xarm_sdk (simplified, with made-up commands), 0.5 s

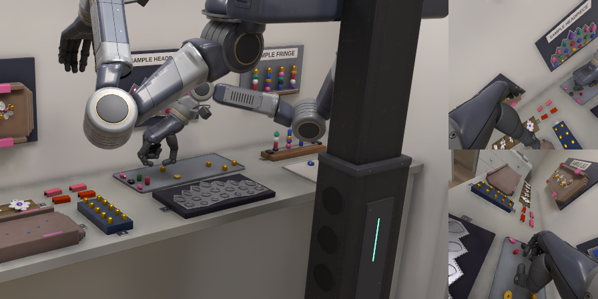R 419 188 867, 0 5 -100, 19 98 5, 12, tips 18 28 107, 17 66 108, 6 43 74, -10 40 66, -21 39 60. L 355 402 1149, 0 0 -100, -100 0 0, 96, tips 15 12 123, 21 -106 124, 4 -106 125, -13 -107 122, -28 -104 102. Base. Camera -941 947 1434, 77 -55 -31, -57 -82 6
right.set_servo_cartesian([418.9, 188.3, 867.4, 177.4, -0.4, 169.3])
right.set_gripper_position(103)
right.move_thumb(17.7, 28.3, 106.9)
right.move_index(17.3, 66.4, 107.9)
right.move_middle(5.9, 43.3, 74.0)
right.move_ring(-10.0, 40.4, 66.2)
right.move_little(-21.1, 38.7, 59.9)
left.set_servo_cartesian([354.8, 402.3, 1148.5, 179.8, -0.1, -90.0])
left.set_gripper_position(850)
left.move_thumb(15.0, 12.0, 123.1)
left.move_index(21.1, -105.6, 124.2)
left.move_middle(4.0, -106.2, 125.3)
left.move_ring(-12.6, -106.9, 121.5)
left.move_little(-28.2, -104.4, 102.2)
base.move(0.0, 0.0, 0.0)

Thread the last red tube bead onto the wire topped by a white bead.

right.set_servo_cartesian([417.9, 221.8, 849.4, 176.8, -0.3, 172.0])
right.set_gripper_position(104)
right.move_thumb(17.7, 28.2, 106.9)
right.move_index(17.2, 66.0, 107.9)
right.move_middle(5.8, 43.6, 73.6)
right.move_ring(-10.0, 40.2, 65.5)
right.move_little(-20.7, 38.6, 60.0)
left.set_servo_cartesian([354.6, 401.8, 1148.7, 179.8, -0.1, -90.0])
